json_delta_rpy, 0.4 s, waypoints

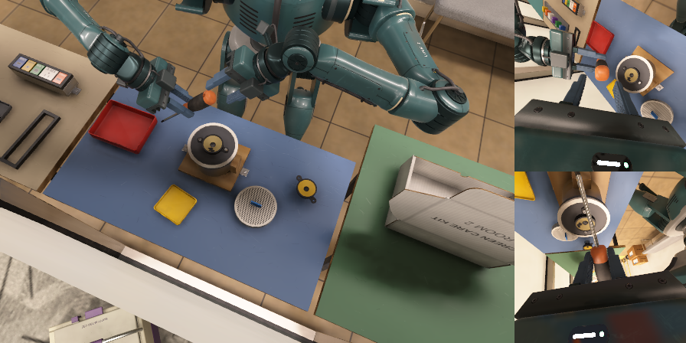R 336 -172 229, -5 65 -76, -100 -7 0, 26. L 335 -89 311, 4 -70 -71, -4 71 -70, 50. Base. Camera 754 24 903, -39 -1 -92, -16 99 5

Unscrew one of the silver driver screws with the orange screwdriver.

{"right": {"position": {"x": 0.9, "y": -0.3, "z": 0.0}, "rotation": {"roll": -0.1, "pitch": 0.0, "yaw": 0.1}, "grip": 0.00}, "left": {"position": {"x": -4.1, "y": -10.0, "z": -10.5}}}
